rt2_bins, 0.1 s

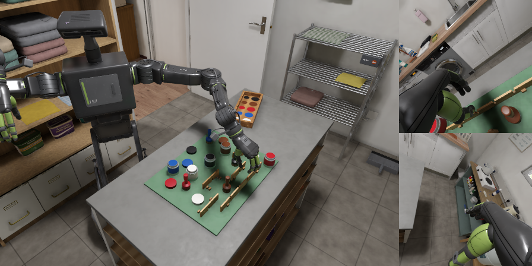R 411 -270 381, 0 0 -100, 100 0 0, 96, tips 15 -12 123, 21 106 124, 4 106 125, -13 107 122, -28 104 102. L 611 484 128, 7 4 -100, -85 -52 -8, 29, tips 15 -25 124, 24 -68 125, 6 -69 125, -10 -40 67, -22 -39 60. Base. Camera 1272 53 908, -74 26 -62, 34 94 0

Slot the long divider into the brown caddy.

0 128 128 128 128 128 128 0 128 128 128 128 128 128 128 128 128 128 128 128 128 128 128 128 129 116 128 128 128 179 128 128 128 128 128 128 128 128 128 128 128 128 128 128 128 128 128 128
